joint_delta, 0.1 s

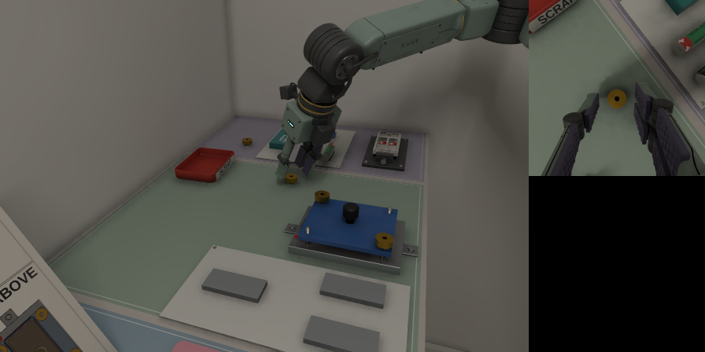R joints 62 104 -94 103 -101 82 89, 786 -165 859, 27 -29 -92, -72 -69 0, 42. Torso joints 618. Camera 709 532 1204, 17 -87 -46, -98 -18 -3

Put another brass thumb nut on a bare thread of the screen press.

R499492490496489491499500
